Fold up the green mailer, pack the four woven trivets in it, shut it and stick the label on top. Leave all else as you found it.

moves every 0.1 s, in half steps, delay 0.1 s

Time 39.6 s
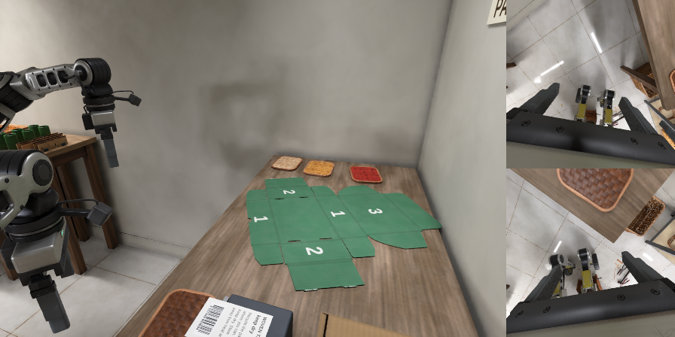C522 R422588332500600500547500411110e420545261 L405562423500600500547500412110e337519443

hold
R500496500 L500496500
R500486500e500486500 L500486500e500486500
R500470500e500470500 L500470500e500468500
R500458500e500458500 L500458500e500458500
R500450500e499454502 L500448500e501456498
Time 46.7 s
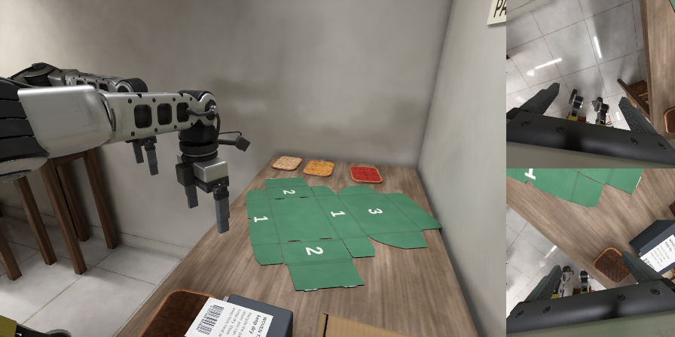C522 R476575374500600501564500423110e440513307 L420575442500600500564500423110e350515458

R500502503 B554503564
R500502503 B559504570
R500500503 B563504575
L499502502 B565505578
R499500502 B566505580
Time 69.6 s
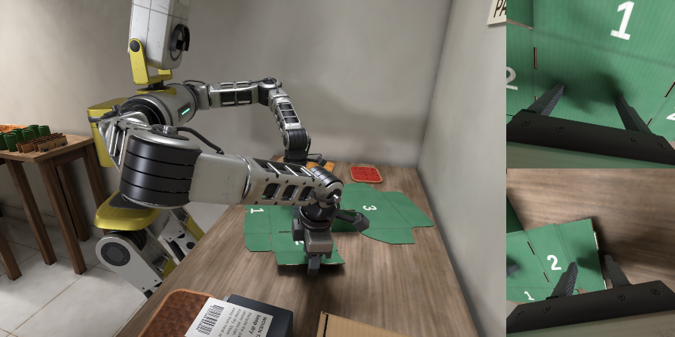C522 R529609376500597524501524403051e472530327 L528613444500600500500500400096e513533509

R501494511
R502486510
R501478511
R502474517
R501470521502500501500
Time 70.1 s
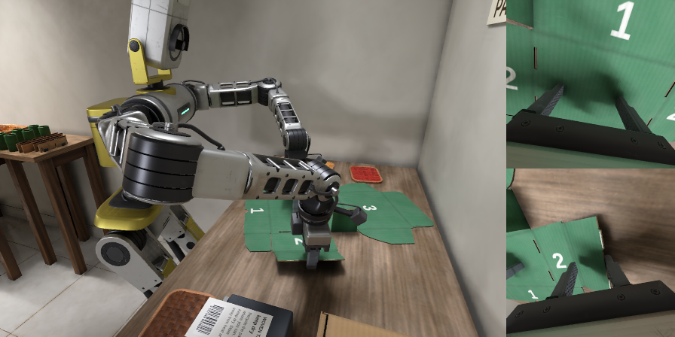C522 R528606379500597524501524403051e472529328 L528613444500600500500500400096e513533509

R503468525504500501500
R501480518
hold
hold
R503502500
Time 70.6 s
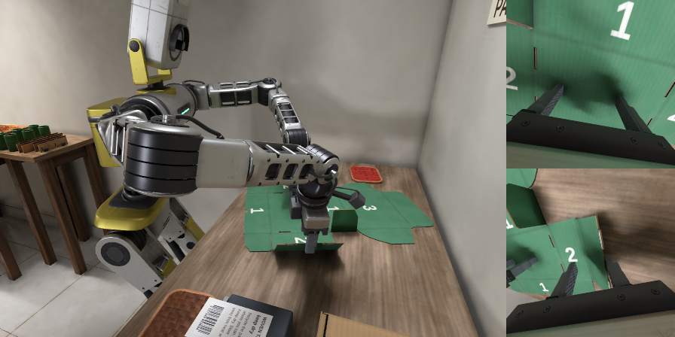C522 R528600383500597526501526403051e473527328 L528613444500600500500500400096e513533509

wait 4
R503502500
R504502501
hold
hold
hold
R501494511e506492505
R503486525e511488509
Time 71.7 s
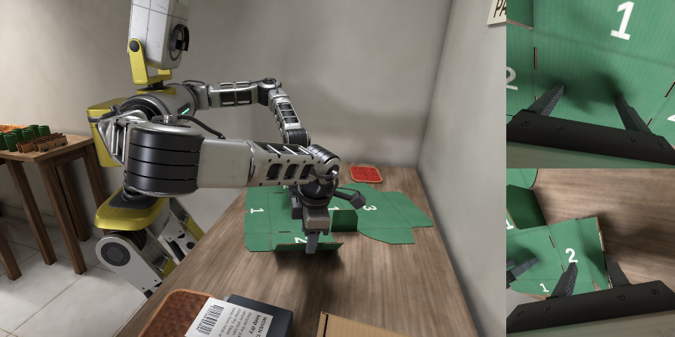C522 R529600384500597526501526403051e473527328 L528613444500600500500500400096e513533509

R501486534e516488513
R501492534e517492514
R501494537e519492515
R502498535e519494515
R503508500497500500500e505498504
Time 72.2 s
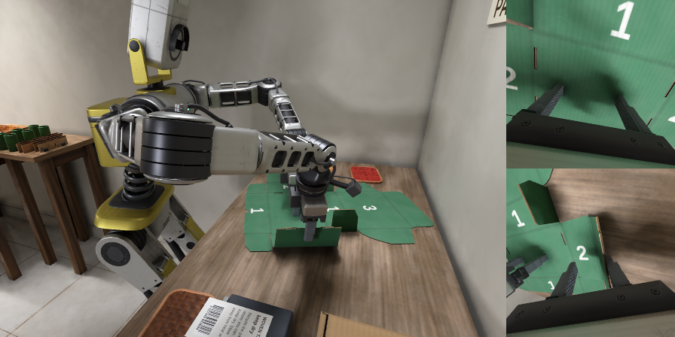C522 R529597392500597525501525403051e477525331 L528613444500600500500500400096e513533509

R502520463494500501500
R502532440493500499500
R502534437490500500500 L500512500
R503500446487500500500 L502490501
R496466461484500500500 L497468507500500500460
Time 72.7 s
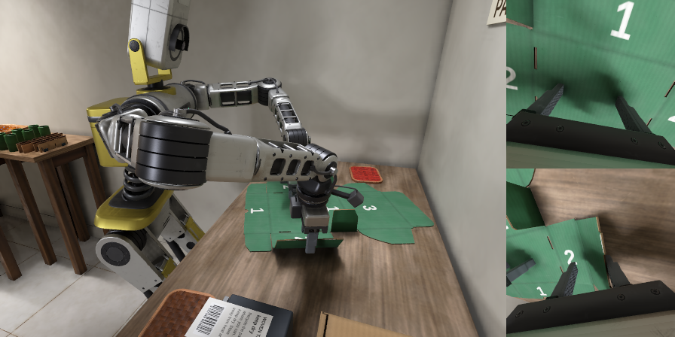C522 R529602383500598520501520402051e475526330 L528613444500600500500500400096e513533509

R461466484486500499500 L477466538498500499460e491468547
R423488503490500500500e461488479 L455484572497500500468e483472579
R406502512493500502500e453496475 L444498589494500501500e475482598
R408504516494500501500e461502482 L443500590
R427518531 L443500590496500502500
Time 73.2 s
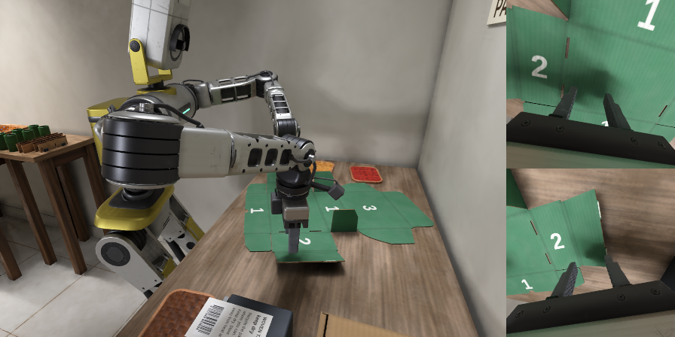C522 R516598379500600510501510400051e466523325 L520608456500600498500498400049e509527524

R453532549497500500500 L444498589496500502500
R477546567 L446500590496500499500
R495548570 L448500584497500500500
R501532547 L466500552
L489500520
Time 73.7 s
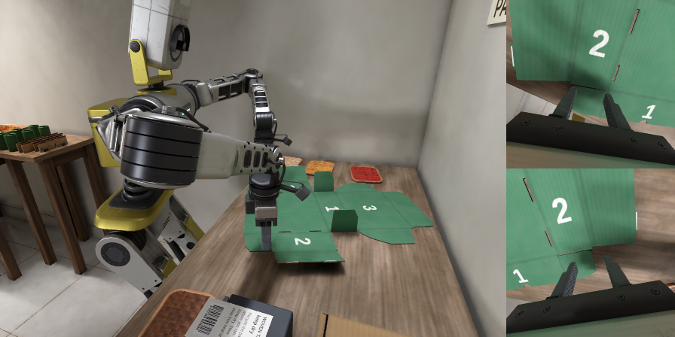C522 R504606393500600507501507400051e474525329 L505608480500600493500493400049e495527550

R501502498
hold
hold
hold
hold
hold
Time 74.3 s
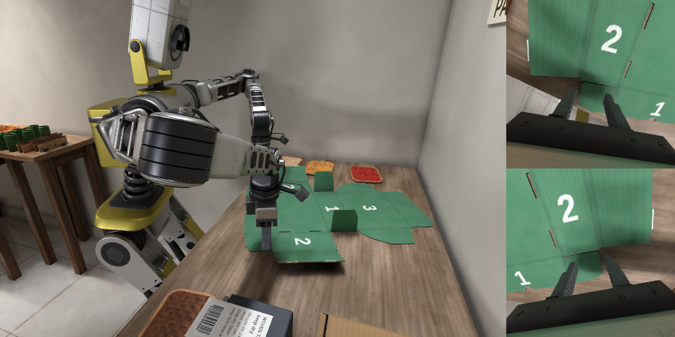C522 R505608395500600507501507400051e476525331 L504608482500600494500494400049e493527552

R498500499
hold
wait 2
R499516502 L498518499498500499500
R497530503 L498532499
R499528502 L500530500e507510495
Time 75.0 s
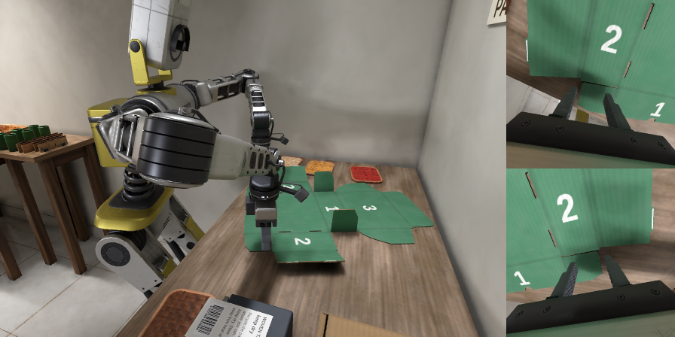C522 R504609395500600507501507400051e476526331 L504609482500600493500493400049e493528552

R500516500 L501516498e506504492
R501506506500502500500 L499506494e508498491
R500502513 L499502489e508500493
R500502513 L500500487e508502493
R501500511 L500500487e509502489
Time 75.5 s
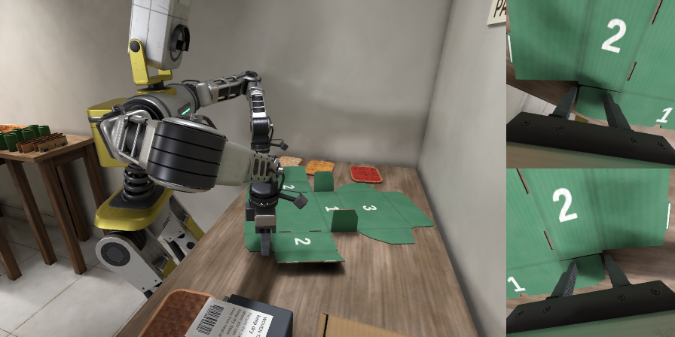C522 R504613396500600507500507400051e479528333 L504613481500600493500493400049e495530550

R499496507 L501496493
R499488507 L499488494
R499480507 L501480493497500500500
R500474510e499480502 L499474492
R500468513504498501500e496480499 L500468487496500499500
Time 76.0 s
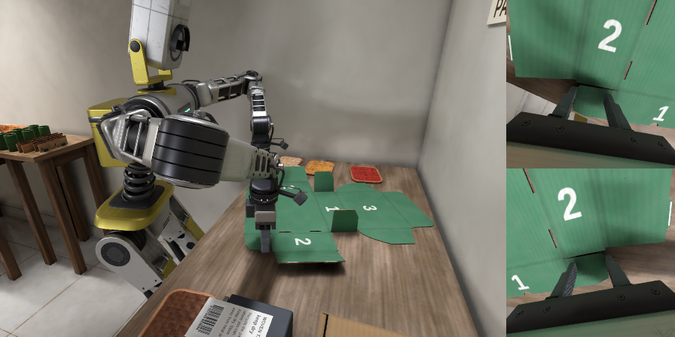C522 R504611397500600506500506400052e479527333 L504611480500600494500494400050e496529549

R500472513507498501500 L500470487493500499500
R500496500510500500500 L502496501490500500500
R501522486511500499500 L500524516490500500500
R500534487 L499534514493500499500
R499530494 L499528504
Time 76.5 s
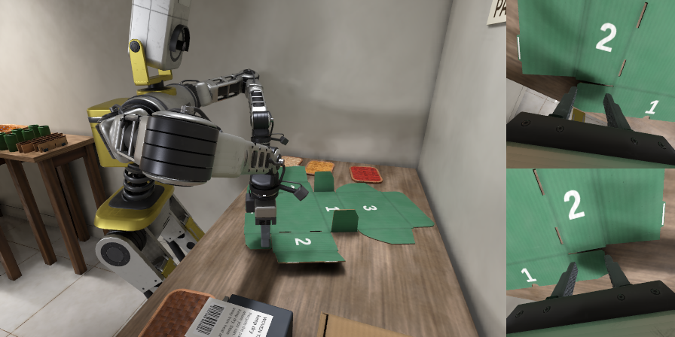C522 R504608397500599511500511401051e476526330 L504609480500599489501489401049e492528553

R499518504 L502516494
R501504508 L500504490
R501484511 L500486490
R501470511 L500470490
R499462517 L500460484e503476493
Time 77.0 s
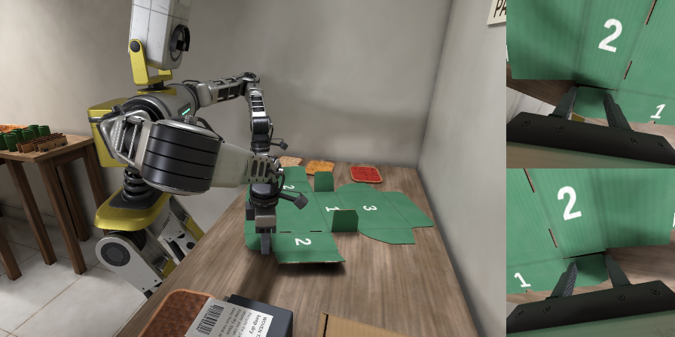C522 R504611397500599511500511401052e477528331 L504612480500599488501488401050e493530552

R501460521 L501460480e506476489
R499460527506500499500 L500460474494500501500e503480493
R499462533510500500500 L499462469492500501500e505484491
R500466538512500502500 L499466463489500501500
R502470540513500500500 L500470459487500500500
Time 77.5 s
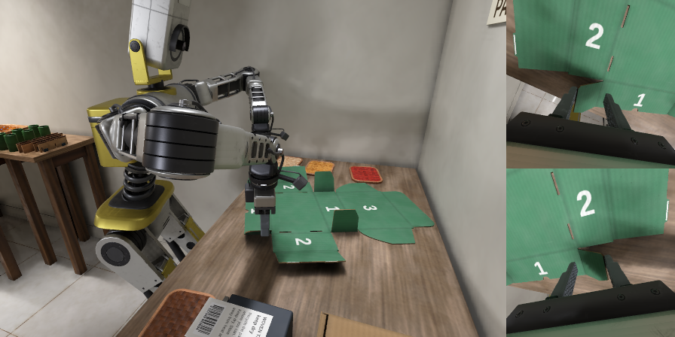C522 R504600403500599515500515401051e478523332 L504600474500599485501485401050e494524550

R502478542513500500500 L501478457487500500500
R501486544513500500494e516494515 L499488456487502500494
R501498544513500500500 L499498456487500500500
R501504544513500500493 L499504456487500500494
R499510543514500498500 L501510457484500500500
